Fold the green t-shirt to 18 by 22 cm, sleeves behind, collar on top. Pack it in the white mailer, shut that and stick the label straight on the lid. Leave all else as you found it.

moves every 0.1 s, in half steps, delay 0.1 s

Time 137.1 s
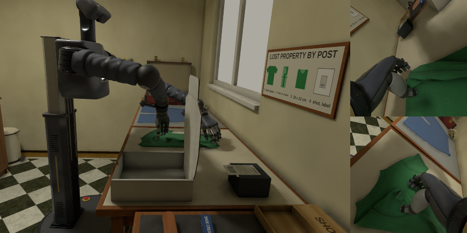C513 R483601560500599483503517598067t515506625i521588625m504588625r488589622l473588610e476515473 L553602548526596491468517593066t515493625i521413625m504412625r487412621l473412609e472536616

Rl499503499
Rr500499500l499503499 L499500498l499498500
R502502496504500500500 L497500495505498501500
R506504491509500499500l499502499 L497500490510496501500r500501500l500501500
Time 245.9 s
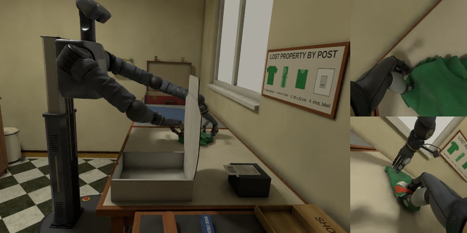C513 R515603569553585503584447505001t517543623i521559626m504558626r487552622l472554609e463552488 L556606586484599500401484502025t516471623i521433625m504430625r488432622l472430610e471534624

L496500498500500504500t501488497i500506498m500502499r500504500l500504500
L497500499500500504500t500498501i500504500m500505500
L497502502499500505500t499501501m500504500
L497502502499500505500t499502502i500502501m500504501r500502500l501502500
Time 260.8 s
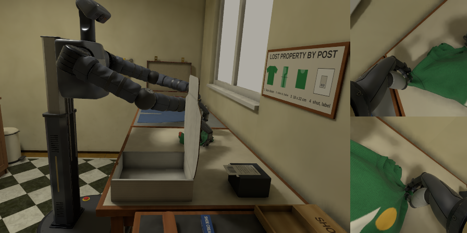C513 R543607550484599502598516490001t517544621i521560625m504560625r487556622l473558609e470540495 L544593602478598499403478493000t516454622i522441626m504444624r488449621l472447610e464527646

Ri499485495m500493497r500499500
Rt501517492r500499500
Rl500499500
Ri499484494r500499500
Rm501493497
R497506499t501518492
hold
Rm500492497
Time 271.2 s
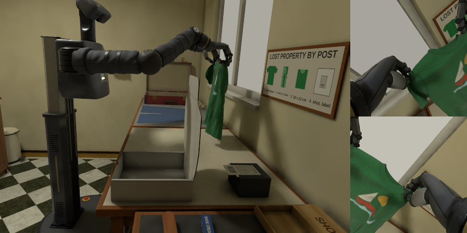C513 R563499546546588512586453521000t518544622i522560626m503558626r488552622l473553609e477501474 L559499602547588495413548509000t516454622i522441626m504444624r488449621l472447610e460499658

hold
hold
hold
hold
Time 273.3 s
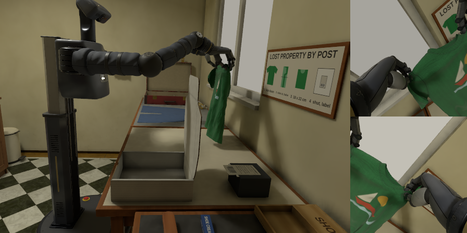C513 R567506545545589511586453521000t518544622i522560626m503558626r488552622l473553609e477504475 L563505601546588495412547510000t516454622i522441626m504444624r488449621l472447610e462501656

R454542493499500505500 L455540492501500506500
R444540492498500508500 L444540492501500509500
R444540492497500511500 L443540495501500509500
R448542492497500511500 L448542494501500509500
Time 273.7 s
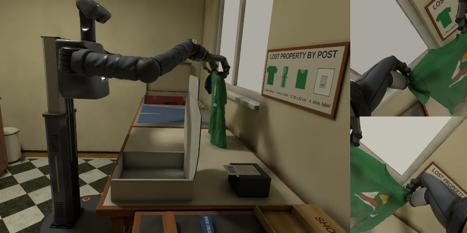C513 R559515544542590510588457522000t518544622i522560626m503558626r488552622l473553609e475510470 L555515600542591496410542509000t516454622i522441626m504444624r488449621l472447610e459505660

R450542495497500511500e489514474 L451544492500500512500e482506520
R450542495497500511500 L451544492500500512500
R451540492497500511500 L450542491502500511500
R449544493497500511500 L449542493502500511500
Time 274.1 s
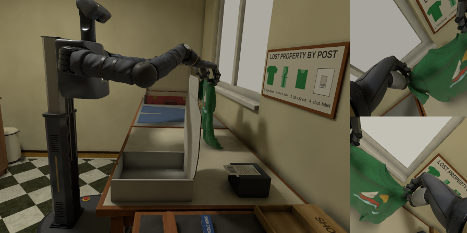C513 R548524542535593508591464522000t518544622i522560626m503558626r488552622l473553609e473513464 L543524598536593496407536509000t516454622i522441626m504444624r488449621l472447610e455508664

R452542494497500511500 L451542492502500511500
R452542494497500511500 L452542494502500511500
R452542494498500508500 L452542494502502511500
R450544495500500507500 L450542495499502510500
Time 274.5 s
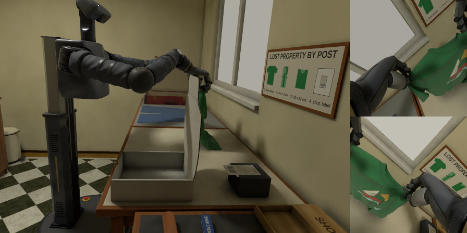C513 R536534541528596507593472523000t518544622i522560626m503558626r488552622l473553609e471518460 L532534597529596498405529509000t516454622i522441626m504444624r488449621l472447610e451511667

R450544495499498505500t501520490e487516482 L449542493501500509500
R450544495499500505500 L452544494501500509500
R452544494499500505500 L452544494501500509500e486504511
R452544494499500505500 L452544494502500511500
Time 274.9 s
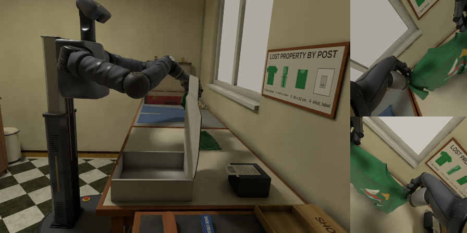C513 R525544540524597506594476523000t518544622i522560626m503558626r488552622l473553609e467523456 L521543596522597498403522510000t516454622i522441626m504444624r488449621l472447610e448514670

R450544495498500504500 L452542494502500511500
R450544495499500505500 L452544494501500509500
R450544495 L452544494501500509500
R450544495498500504500 L452544494501500509500
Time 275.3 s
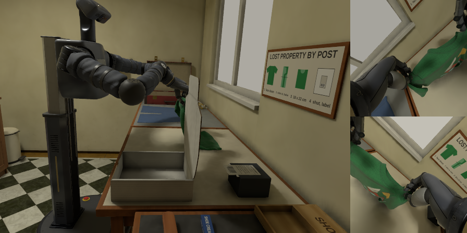C513 R515553539520598505595479523000t518544622i522560626m503558625r488552622l473553609e464528453 L510553594515599498402515510000t516454622i522441626m504444624r488449621l472447610e445516671

R452546494498500504500e484520489 L452546494501500509500
R453546496e483518487 L453544496500500507500
R451544497499500503500 L451544497501500506500
R450544495499500503500 L450544495501500506500
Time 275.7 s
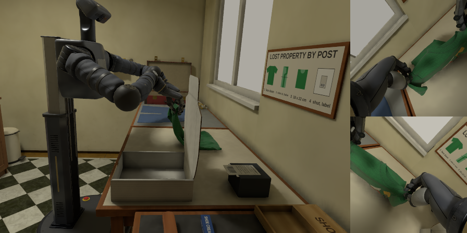C513 R503565537518598504595481523000t518544622i522560626m503558625r488552622l473553609e459534449 L498564593509600499401509510000t516454622i522441626m504444624r488449621l472447610e441520673

R450546495 L450544495
R451546497 L450544495
R450544498 L451544497
R449544496 L451544497
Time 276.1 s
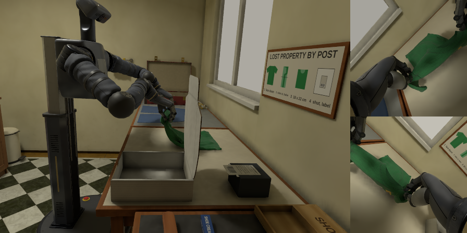C513 R492575537517598504596482523000t518544622i522560626m503558625r488552622l473553609e454541448 L487574592507600499401507510000t516454622i522441626m504444624r488449621l472447610e438525674

R450544495e479524492 L449544496
R451544497e480522494 L449544496
R451544497 L450544495
R451544497 L451544497e486522499
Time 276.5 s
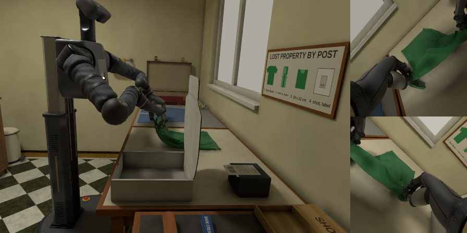C513 R482583536517598504596482523000t518544622i522560626m503558625r488552622l473553609e450545447 L478582592507600499401507510000t516454622i522441626m504444624r488449621l472447610e435529674

R454540497 L454540497e487520498
R461532498 L461534498501500497500e486520499
R470524497 L472526496
R480518498 L480518498
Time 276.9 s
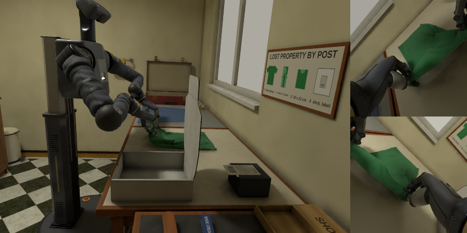C513 R472592535517598504596482523000t518544622i522560626m503558625r488552622l473553609e445551446 L468591591508600499401508510000t516454622i522441626m504444624r488449621l472447610e431534674

R490510499 L490510499
hold
R500500500
hold
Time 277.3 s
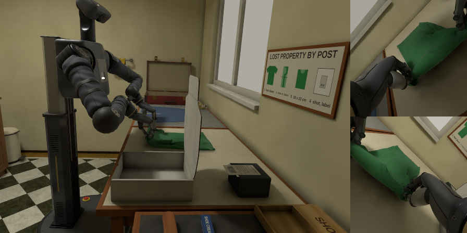C513 R470594535517598504596482523000t518544622i522560626m503558625r488552622l473553609e443552446 L465594591508600499401508510000t516454622i522441626m504444624r488449621l472447610e430536674

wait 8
R497502499 L498502501499500498500
R496506498502498499500 L496506500
R492508495502498496500 L492512502500502496500
R490510495503500493500 L491516501499502494500
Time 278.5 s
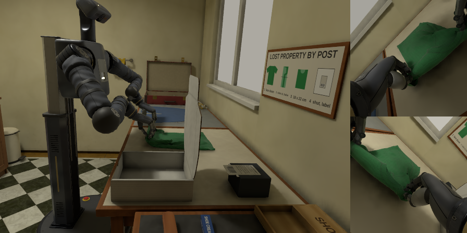C513 R469595535518598505595482524000t518544622i522560626m503558625r488552622l473553609e443553446 L465594591509600499401509510000t516454622i522441626m504444624r488449621l472447610e430536674

R486512497502500492500 L488518500499500491500
R486512497503500489500 L487514498499500487500
R485512495503500486500 L483512499498500485500
R485512495502500485500 L481510500498500480500
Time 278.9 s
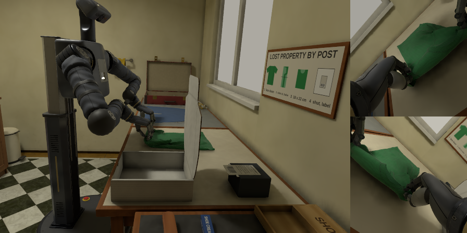C513 R467597534525597507594474523000t518544622i522560626m503558625r488552622l473553609e438555443 L463598591517599498402517511000t516454622i522441626m504444624r488449621l472447610e426539674

R484512496503500486500 L481510500498500478500
R485510498505500485500 L481508500498500478500
R486510497504500484500e485508498 L483508499498500480500
R486510497504500484500 L486510499498500480500
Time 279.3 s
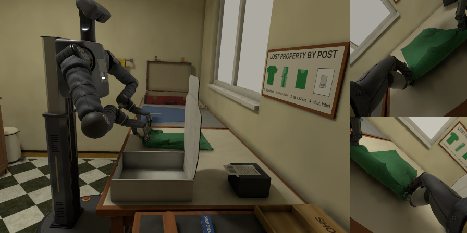C513 R464599534535593509591464523000t518544622i522560626m503558626r488552622l473553609e434557443 L460599591531595497405531510000t516454622i522441626m504444624r488449621l472447610e422543674

R487510498505500485500 L484510500498500480500e490516495
R486510499503500486500 L484510500498500480500
R486510497502500485500 L486510499498500480500
R487510498504500484500 L486510499499500482500
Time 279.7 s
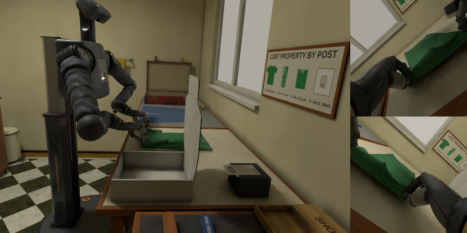C513 R462601533545588512586453522000t518544622i522560626m503558626r488552622l473553609e430559442 L457601590544589495411545509000t516454622i522441626m504444624r488449621l472447610e419546673

R487510498503500486500 L486508499499500482500
R490508499503500489500 L488506500500500484500
R493506500502500492500 L493506500498500489500
R495504499503500493500 L495504499499500494500
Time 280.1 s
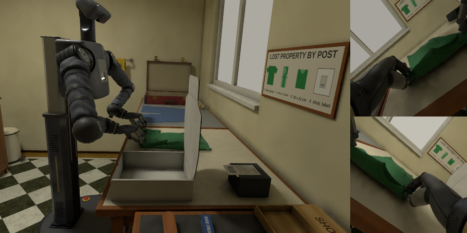C513 R459603533554583514580444520000t518544622i522560626m503558626r488552622l473553609e427561443 L454603590556583494418556509000t516453622i522441626m504444624r488449621l472447610e416550671

hold
hold
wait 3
L501502502
hold
